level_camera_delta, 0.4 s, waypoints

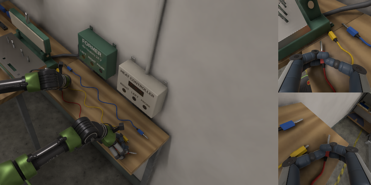R 69 954 493, 72 66 -21, 2 -33 -94, 0, tips 0 -7 123, 12 -2 126, -12 15 129. L -286 954 845, -40 68 62, 92 32 25, 0, tips 0 7 124, 12 1 125, -12 -15 131. Base. Camera 961, 9 76 64, 99 -12 0

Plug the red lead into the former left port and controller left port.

R498462501500489502500t500508498i500495498m500483492 L500456498498516500500t500493498i500503500m500517491 B500500500
